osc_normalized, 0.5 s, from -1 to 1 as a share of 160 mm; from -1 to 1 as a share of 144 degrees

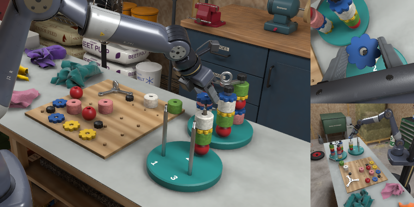R 678 -83 230, 59 11 -80, 19 -98 0, 53. Base. Camera 49 -909 719, 43 78 -45, 88 -47 4

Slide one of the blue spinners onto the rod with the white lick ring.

[-0.003, 0.001, -0.212, 0.000, 0.000, 0.000, 0.21, 0.000, 0.000, 0.000]
